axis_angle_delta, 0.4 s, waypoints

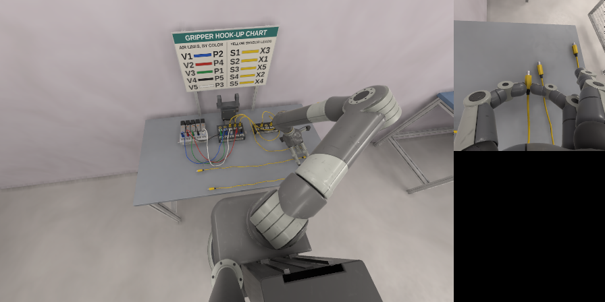R 471 -373 911, -17 -57 -80, -98 14 10, 5, tips 0 -17 158, 30 96 176, 0 11 160, -30 103 173. Base. Camera 7 146 1763, 51 -8 -86, -15 -99 0

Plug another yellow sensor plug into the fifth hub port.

position: 3.6 1.1 5.6; rotation: 0.91 -0.33 -0.24 17.4; gripper: 0.0; thumb: 0.0 1.5 -1.0; index: 0.0 -0.1 -0.1; middle: 0.0 -2.4 -1.7; ring: 0.0 -0.4 0.2
base: 0.0 0.0 0.0
